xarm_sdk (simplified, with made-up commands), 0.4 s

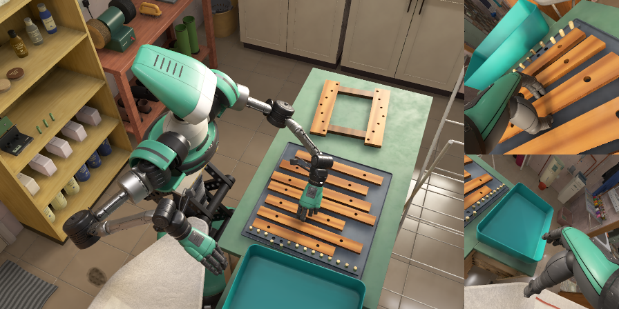R 346 -398 271, 0 0 -100, 100 0 0, 96, tips 15 -12 123, 21 106 124, 4 106 125, -13 107 122, -28 104 102. L 510 25 21, 0 -1 -100, -4 100 -1, 44, tips 15 -17 124, 23 -76 125, 6 -76 125, -10 -40 66, -22 -39 60. Base. Camera 742 -841 1449, -33 54 -77, 88 46 -6
right.set_servo_cartesian([346.5, -398.2, 271.3, -179.9, 0.0, 90.0])
right.set_gripper_position(850)
right.move_thumb(14.9, -12.0, 123.1)
right.move_index(21.1, 105.6, 124.2)
right.move_middle(4.0, 106.3, 125.3)
right.move_ring(-12.5, 106.7, 121.6)
right.move_little(-28.1, 104.4, 102.2)
left.set_servo_cartesian([510.1, 24.8, 20.7, -179.7, -0.2, -178.0])
left.set_gripper_position(392)
left.move_thumb(15.2, -16.9, 124.0)
left.move_index(23.3, -76.2, 125.1)
left.move_middle(6.0, -76.0, 124.7)
left.move_ring(-10.0, -40.4, 66.2)
left.move_little(-21.5, -38.8, 59.9)
base.move(0.0, 0.0, 0.0)

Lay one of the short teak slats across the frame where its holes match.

right.set_servo_cartesian([346.4, -398.2, 271.3, -179.9, 0.0, 90.0])
left.set_servo_cartesian([510.0, 25.1, 10.9, -179.7, -0.2, -177.9])
left.set_gripper_position(397)
left.move_thumb(15.3, -16.5, 124.0)
left.move_index(23.3, -76.4, 125.1)
left.move_middle(6.1, -77.4, 125.9)
left.move_ring(-10.0, -40.5, 66.3)
left.move_little(-21.0, -38.8, 59.1)
